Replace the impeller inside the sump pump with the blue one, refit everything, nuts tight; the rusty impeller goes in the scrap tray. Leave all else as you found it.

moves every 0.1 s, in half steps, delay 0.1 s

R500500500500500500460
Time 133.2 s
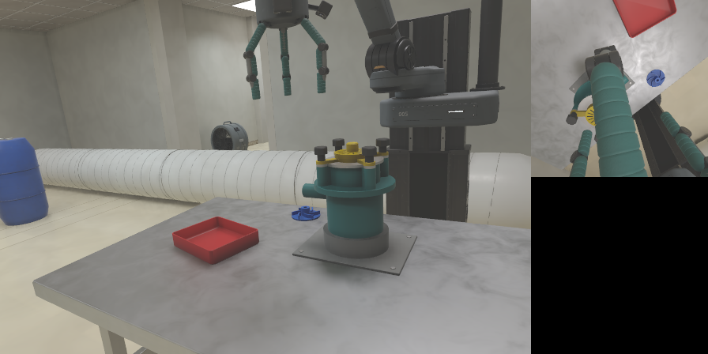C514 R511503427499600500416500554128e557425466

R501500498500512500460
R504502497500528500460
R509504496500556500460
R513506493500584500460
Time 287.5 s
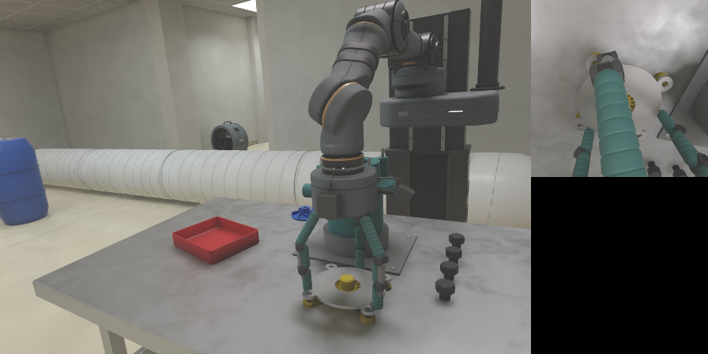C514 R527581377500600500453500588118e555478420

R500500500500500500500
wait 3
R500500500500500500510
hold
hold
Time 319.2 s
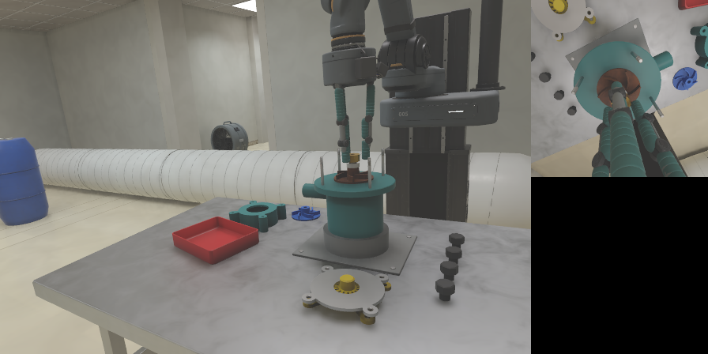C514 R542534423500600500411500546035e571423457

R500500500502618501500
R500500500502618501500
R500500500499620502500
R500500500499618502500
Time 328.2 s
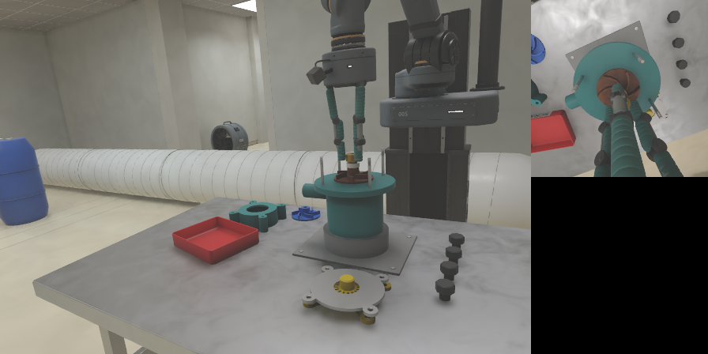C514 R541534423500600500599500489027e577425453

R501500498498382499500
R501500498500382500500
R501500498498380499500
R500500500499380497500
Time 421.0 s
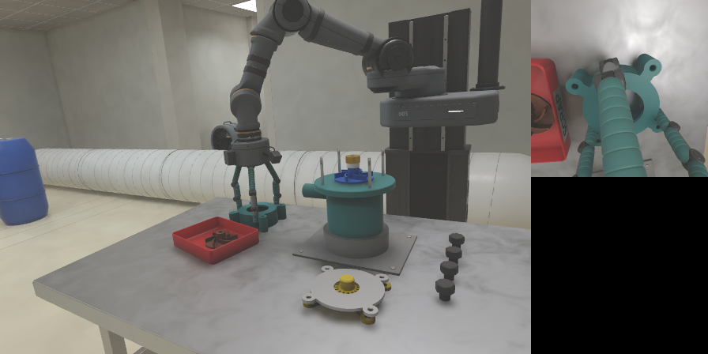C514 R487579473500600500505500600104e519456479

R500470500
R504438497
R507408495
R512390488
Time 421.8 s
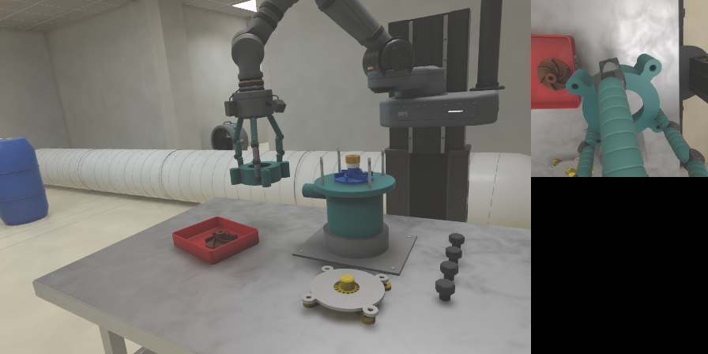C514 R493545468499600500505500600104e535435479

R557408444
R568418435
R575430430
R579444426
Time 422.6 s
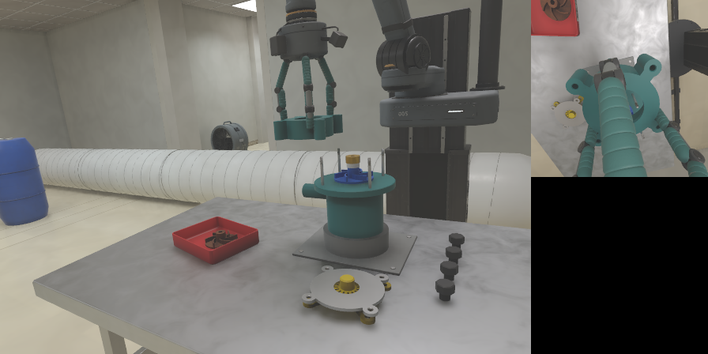C514 R524518438500600500505500600104e568420469

R578510425
R560520443
R540526464
R520522483
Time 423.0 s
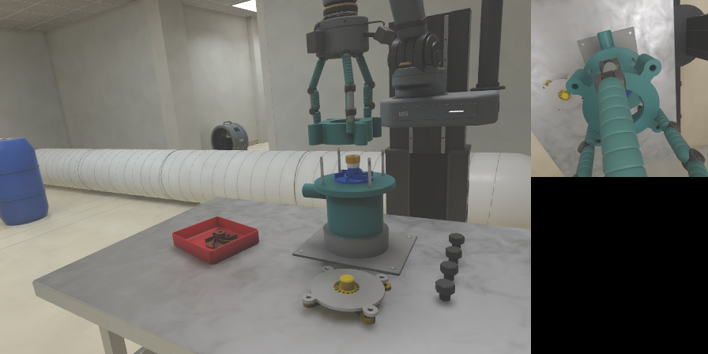C514 R540521424500600500505500600104e577420461

R507516495
R501508498
hold
hold
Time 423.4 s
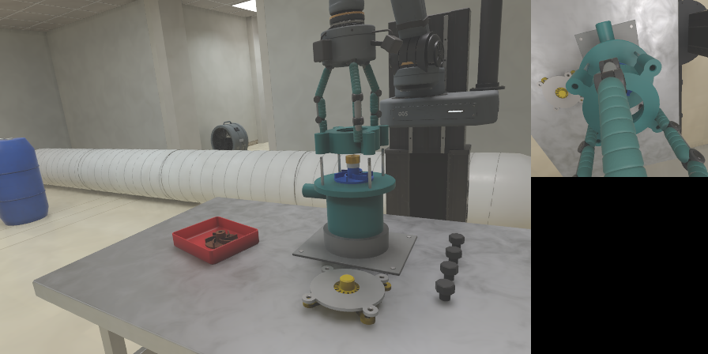C514 R541525422500600500505500600104e577421459

hold
R499498502
R499502502500498500500
R501506503
R502508501
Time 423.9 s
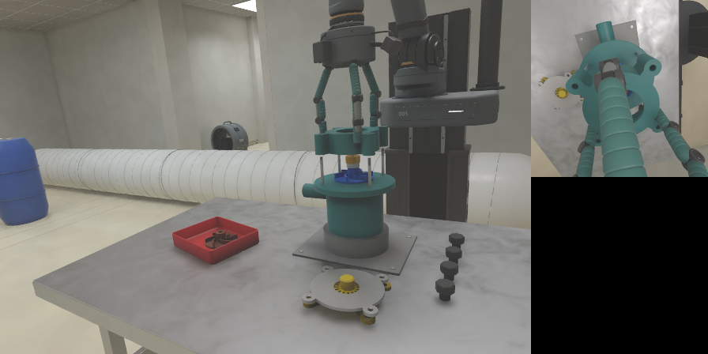C514 R541525423500600500504500600104e577421459

R500508500
R500508500
R500508500
R500510500
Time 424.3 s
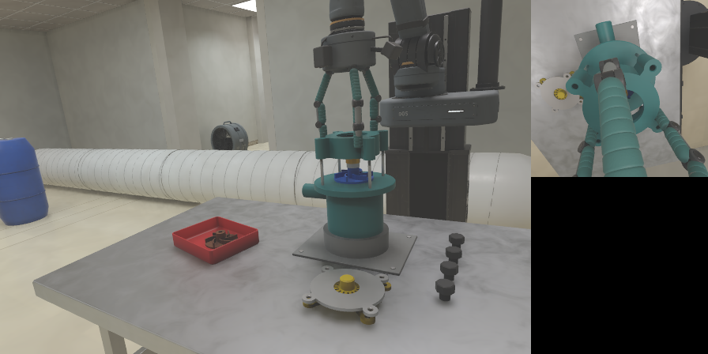C514 R541528423500600500504500600104e576421458

R500508500
R502508501
R502508501
R500508500
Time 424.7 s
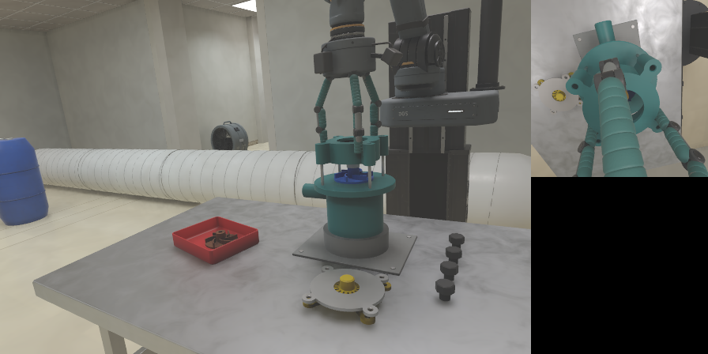C514 R541530423500600500504500600104e575422457

R500508500
R500510500
R500510500
R500508500
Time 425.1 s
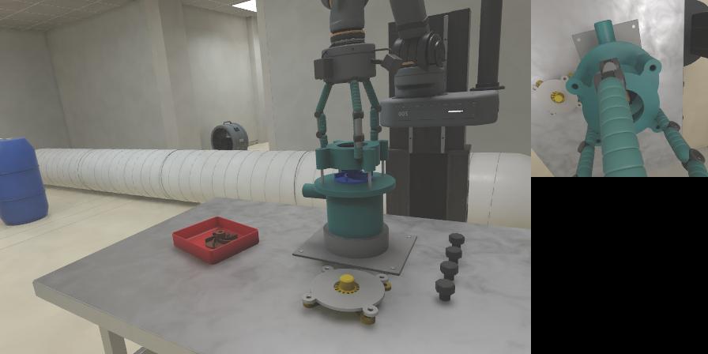C514 R541533423500600500504500600104e574423456

R500508500
R500508500
R500508500
R500510500
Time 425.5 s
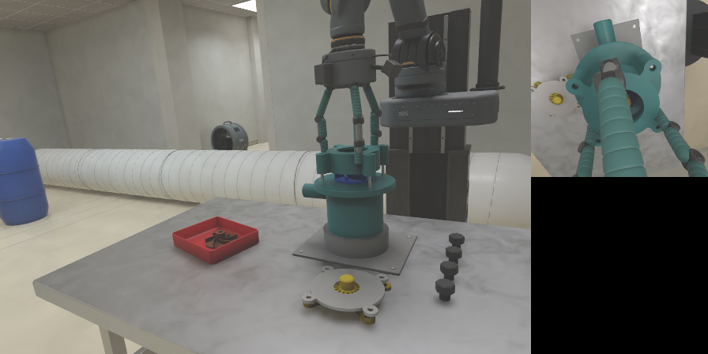C514 R541535423500600500504500600104e573423455

R500510500
R500508500
R500508500
R500508500
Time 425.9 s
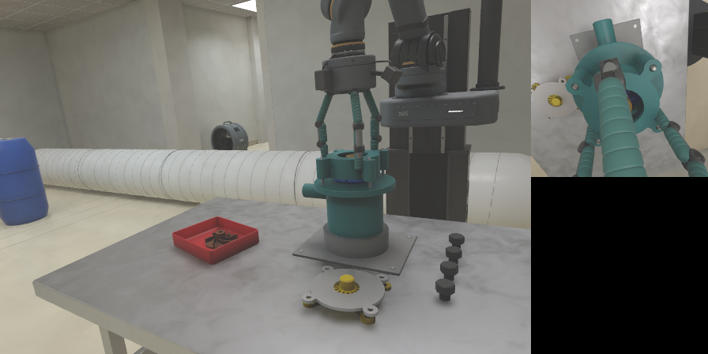C514 R541538423500600500504500600104e572424454

R500510500
R500510500
R500508500
R500508500
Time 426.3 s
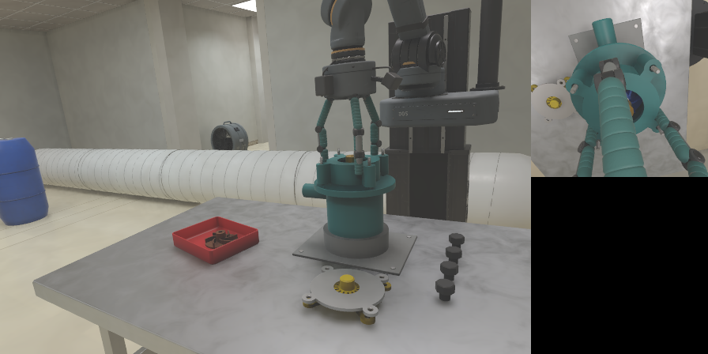C514 R541540423500600500504500600104e571425453

R502508501
hold
hold
R500498500
hold
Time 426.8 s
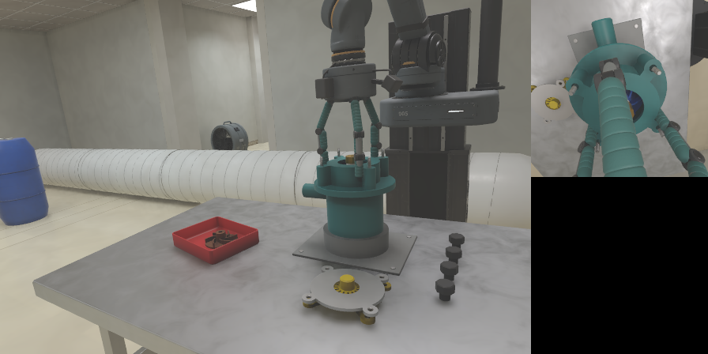C514 R541541423500600500504500600104e571426452

hold
R500498500
R500500500500500500510
R500500500500500500509
hold
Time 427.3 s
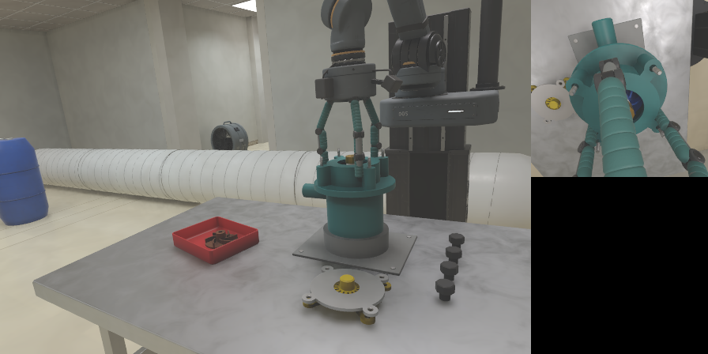C514 R541541423500600500504500600106e571426452

hold
hold
R499502502
R497504501
R497494501
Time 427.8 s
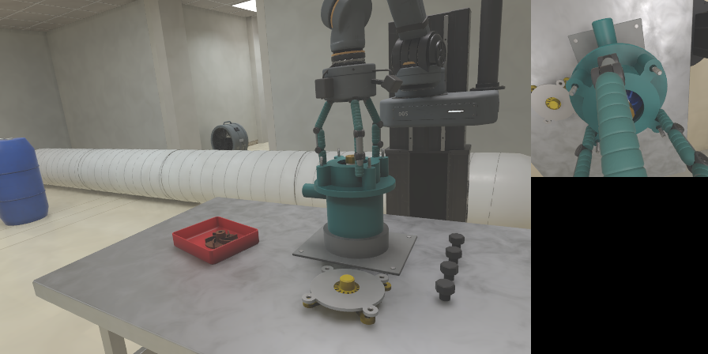C514 R541541423500600500504500600113e571426452

R499478502
R502458501
R499444497
R491436478
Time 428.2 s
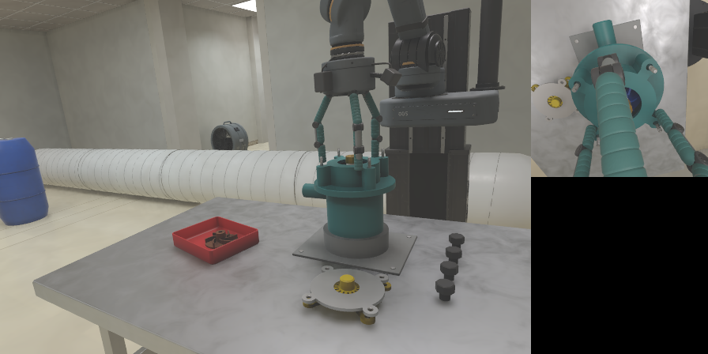C514 R541537423500600500504500600113e573424454

R483436454
R475446425
R468462403
R465490395
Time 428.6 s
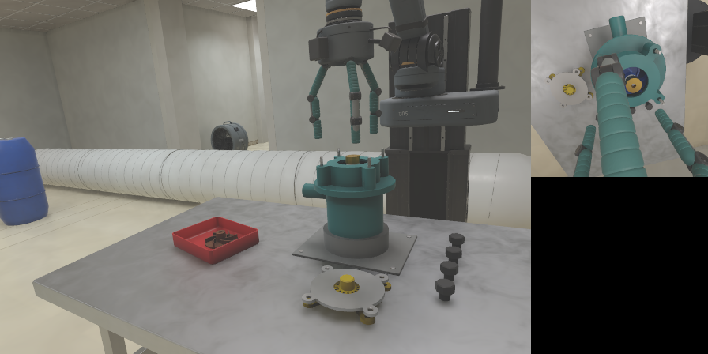C514 R538523414500600500504500600113e573424453

R464518397
R468548408
R473574420
R479592434
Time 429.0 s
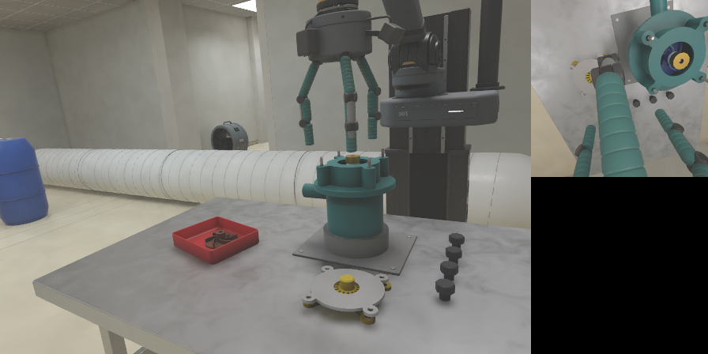C514 R531525392501600501504499600113e564437437

R484604447
R487614462
R489616472
R492614480
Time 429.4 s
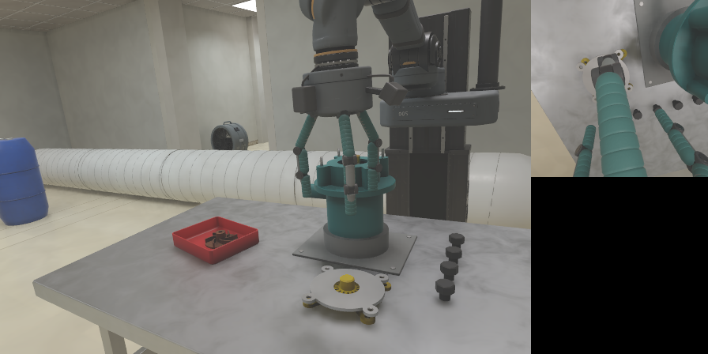C514 R527547381501600501504499600113e558455426

R495608487
R499590493
R500564496
R501540498
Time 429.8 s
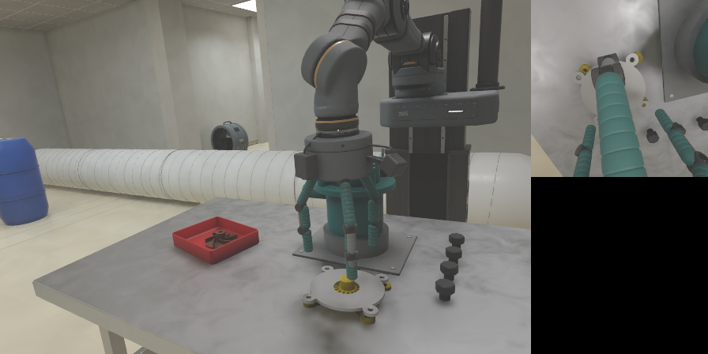C514 R526569378501600501504499600113e556470421

R498526499
R498514499
hold
hold
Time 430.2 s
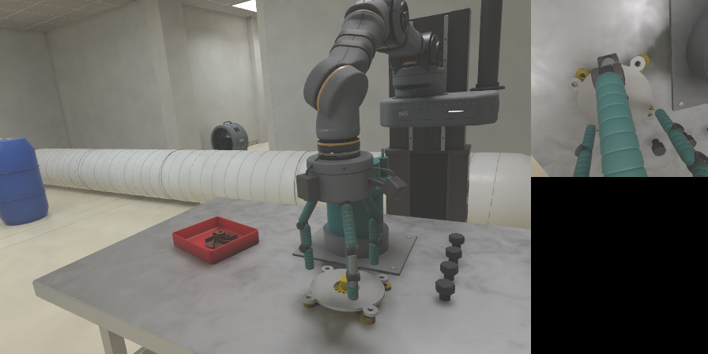C514 R526576378500600500504500600113e555474421

hold
R498512495500492500515
R494524490500486500500
R496528494500490500500
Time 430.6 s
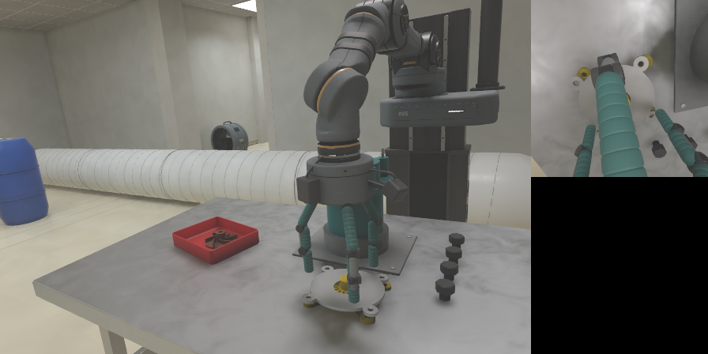C514 R526577377500600500500500600116e555475420

R499524497500494500500
R501514498
hold
hold
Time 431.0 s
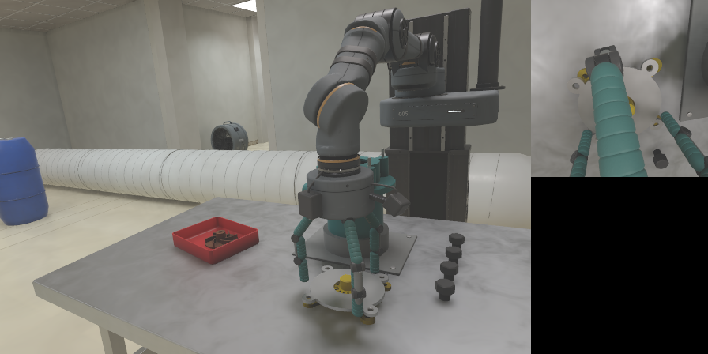C514 R526582376500600500496500600128e554481420

hold
R500500500500500500480
hold
hold
hold
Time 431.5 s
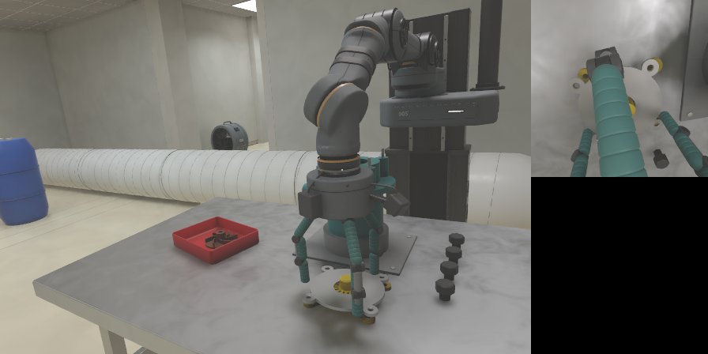C514 R526582376500600500496500600122e554481420

hold
hold
hold
hold
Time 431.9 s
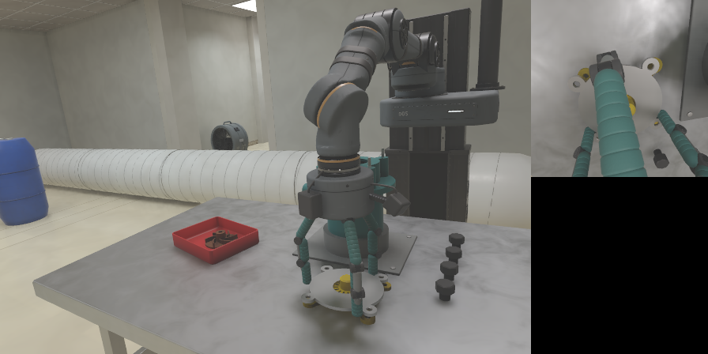C514 R526581376500600500496500600118e554481420

R500498500
R500494500
R500484500
R500472500
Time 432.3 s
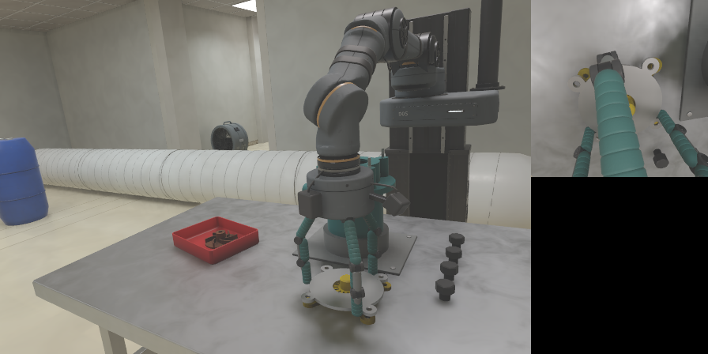C514 R525581376500600500496500600118e554480420

R500458500
R499434502
R501410503500502500500
R505394507
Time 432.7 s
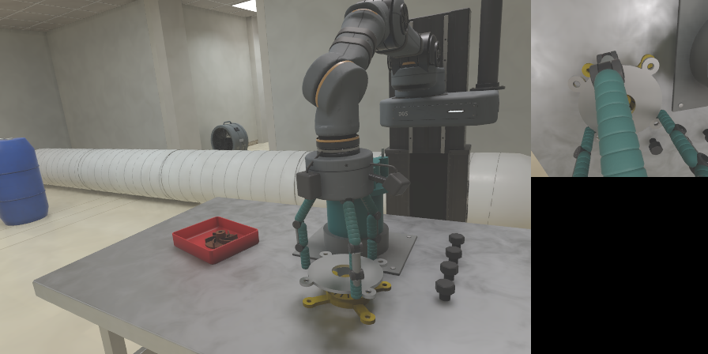C514 R525572376500600500496500600118e555473421

R505388512
R505386516503502499500
R509386522
R512388530501502498500
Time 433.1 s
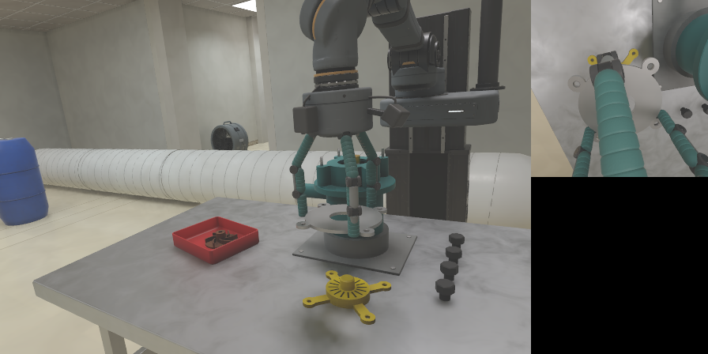C514 R526548378500600500497500600118e558457425

R513392538500502500500
R516396548502502501500
R521404557503504499500
R525418571
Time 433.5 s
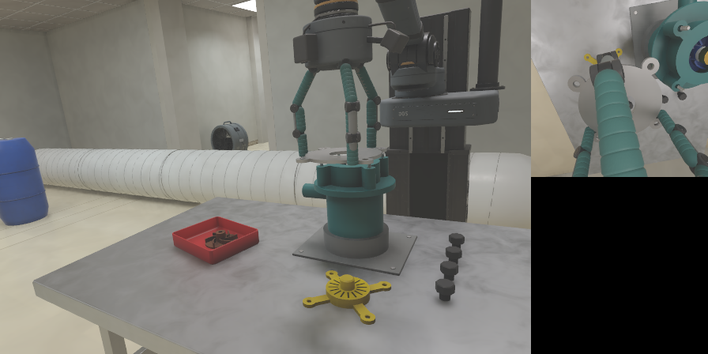C514 R529524386499600499499501600118e563441435

R528434579
R531456585501502498500
R532482588504504497500
R530514584
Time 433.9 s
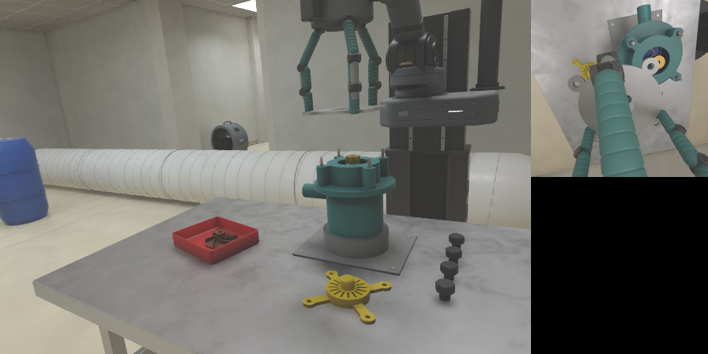C514 R535510403499600499501501600118e571426450

R527542576503502499500
R522566560
R516576544501502498500
R510568525501504498500
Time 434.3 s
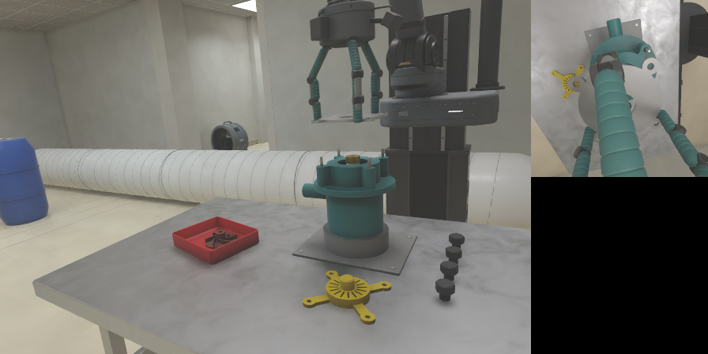C514 R540518419500600499502501600118e577421459

R505550512
R502532505
R501520503
R500508500
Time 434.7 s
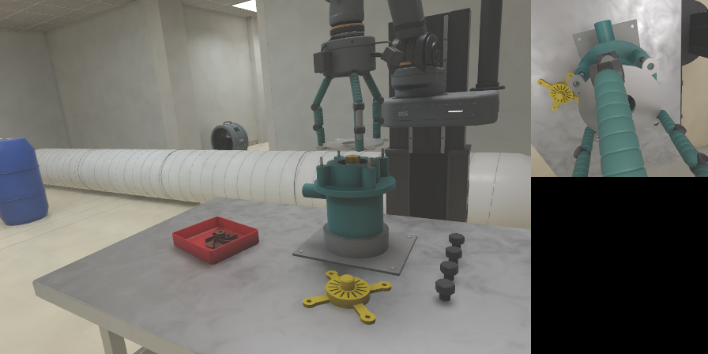C514 R541530423501600500504500600118e574422457

hold
hold
hold
R500502500
R498506499
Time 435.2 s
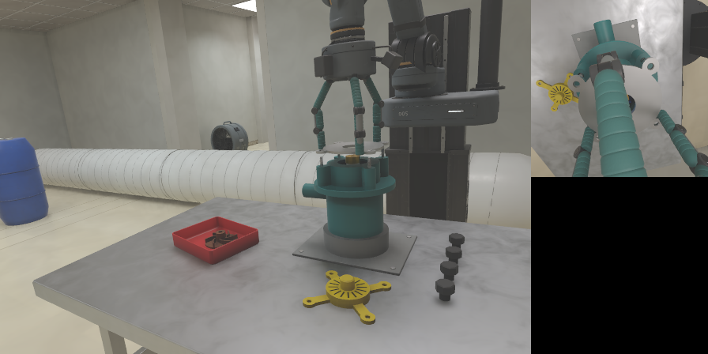C514 R541531423500600500504500600118e574422457

R500508500
R499508502
R501510503
R500510500
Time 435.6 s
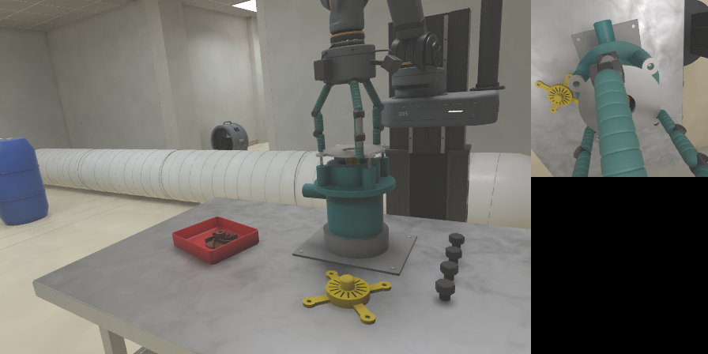C514 R541533423500600500504500600118e573423456

R501510498
R500510500
R500510500
R500510500
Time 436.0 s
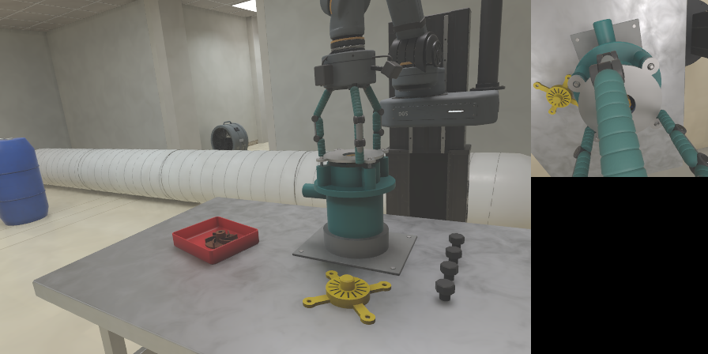C514 R541536423500600500504500600118e572424455

R500510500
R500510500
R502508501
R500506500502500501500
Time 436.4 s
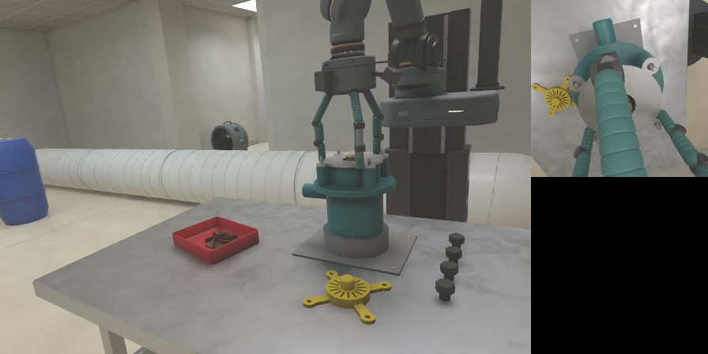C514 R541538423500600499504501600118e571424454

R500506500
hold
hold
R498500499500500500500
hold
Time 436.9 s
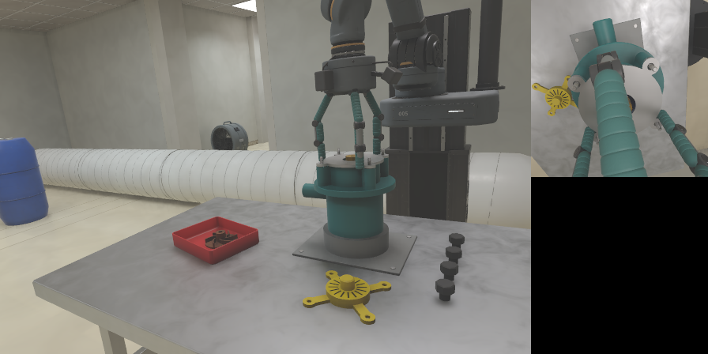C514 R541538423500600499504501600118e571424454

hold
hold
R500500500500500500510
hold
hold
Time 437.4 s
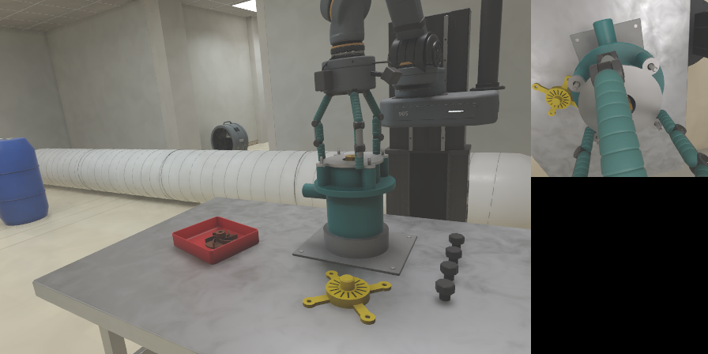C514 R541538423500600499504501600119e571424454

hold
hold
R499504502
R496506503502500501500
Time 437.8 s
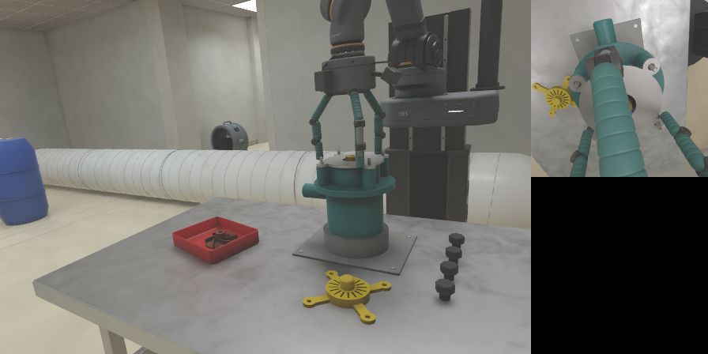C514 R541538423500600499504501600128e571424454

R498498504
R499488502
R500476500
R499466497
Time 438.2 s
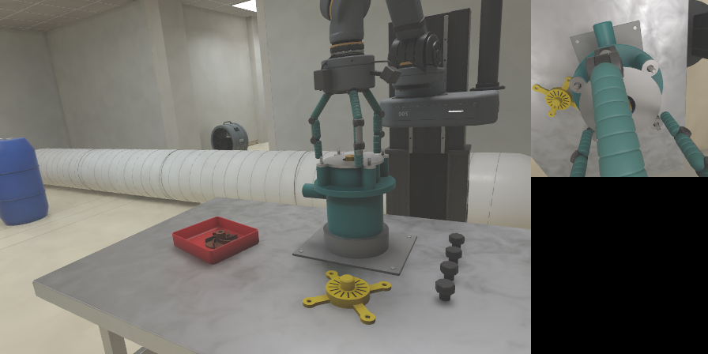C514 R541537423500600500504500600128e571424454

R495444487
R490428471
R482436442
R472458417
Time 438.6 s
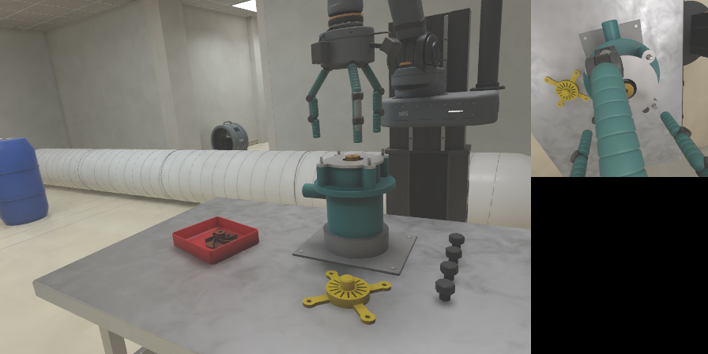C514 R539524419500600500504500600128e575422457

R468490402
R467518396
R469546404
R472568412
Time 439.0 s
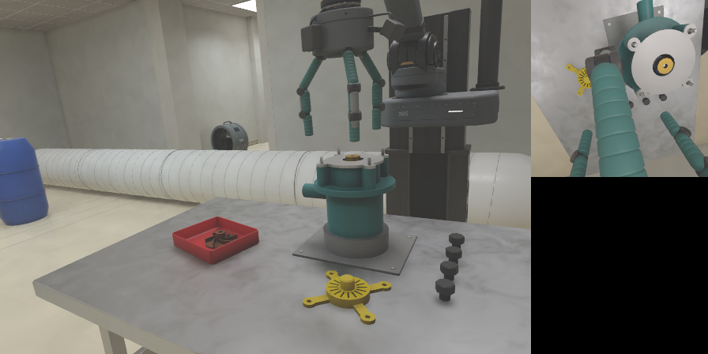C514 R533523398500600501504499600128e568430444

R477584426
R479596438
R484604452
R487608462
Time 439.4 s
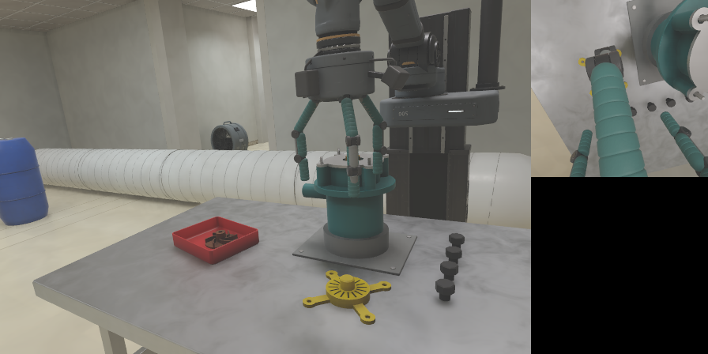C514 R528541383501600501504499600128e560448430

R491608473
R494602481
R496580489
R497556496
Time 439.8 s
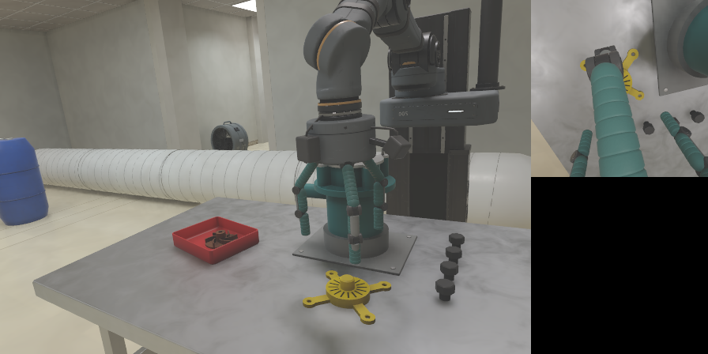C514 R527563378501600501504499600128e557464423

R498536499
R500524500
R501512498
hold
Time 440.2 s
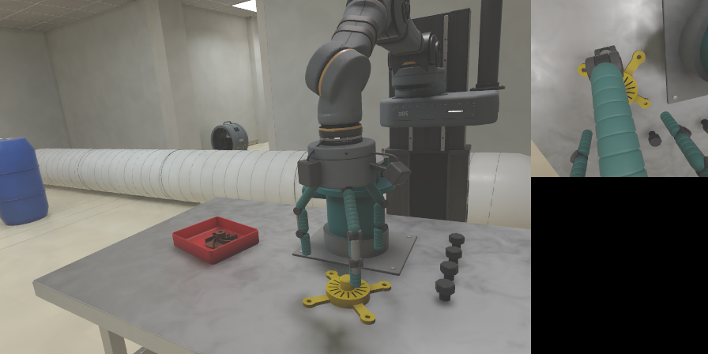C514 R527571378500600500504500600128e556470421

R500500500
hold
R500500500500500500460
R500504500500500500460
R500510500500500500460
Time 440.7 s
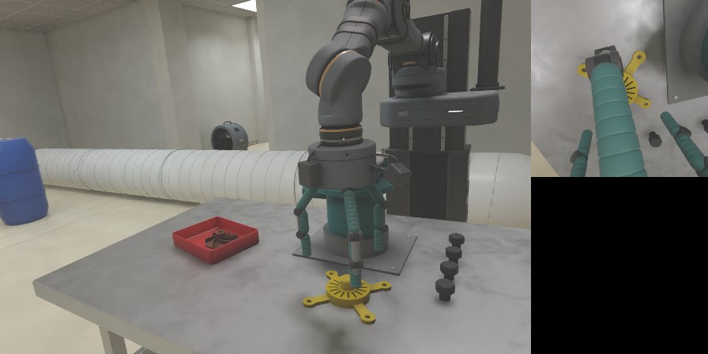C514 R527571378500600500504500600127e556470421

R500512500500500500460
R498510499500500500460
R498508499500500500460
R500510500500500500460
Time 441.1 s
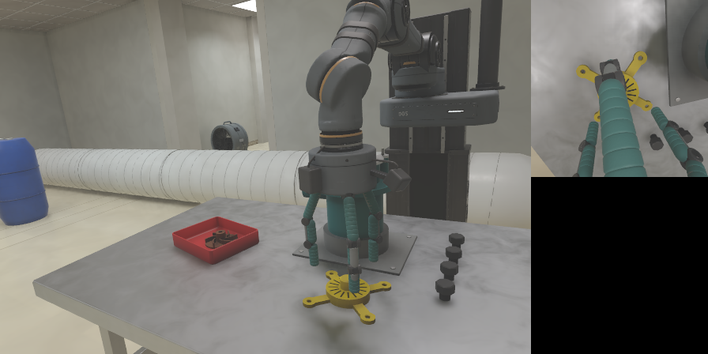C514 R527573377500600500504500600097e556472421

R502510501500500500460
R500510500500500500463
R500510500
R500510500
